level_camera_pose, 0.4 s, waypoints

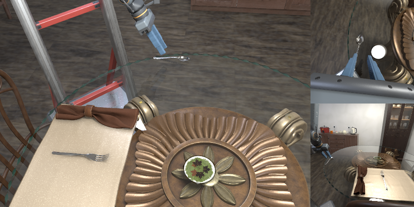R 2 774 1060, 48 86 -17, -15 -11 -98, 36. Camera 1603, -3 73 69, 100 4 0
R500693515548586483485489402036

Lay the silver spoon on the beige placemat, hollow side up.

R502694519549586486490489401036
